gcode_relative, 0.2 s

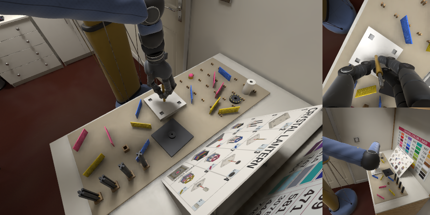R 647 -324 974, 5 4 -100, 98 17 6, 0, tips 0 -11 176, 15 13 178, -15 2 174. Base. Camera 952 -676 1472, -41 45 -79, 80 60 -7

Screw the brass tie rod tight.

G91 G1 X-2.2 Y0.5 Z0.0 A0.0 B-0.1 C-17.4 S0.0
